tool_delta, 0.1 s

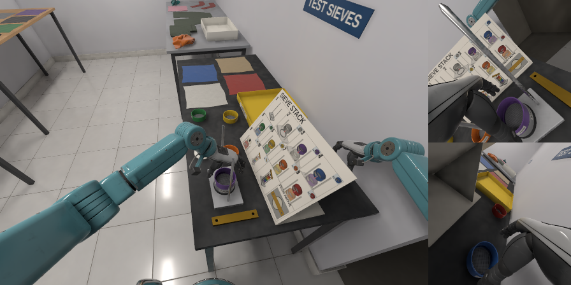R 488 579 417, 0 100 0, -1 0 100, 96, tips 15 -12 123, 21 106 124, 4 106 125. L 40 555 354, 0 100 0, -98 0 -18, 96, tips 15 12 123, 21 -106 124, 4 -106 125. Base. Head 0 48. Camera 1448, 0 74 67, 100 0 0

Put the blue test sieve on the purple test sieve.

R500500502t500500500i500500500m500500500 L500514490500500499500t500500500i500500500m500500500 B500500500
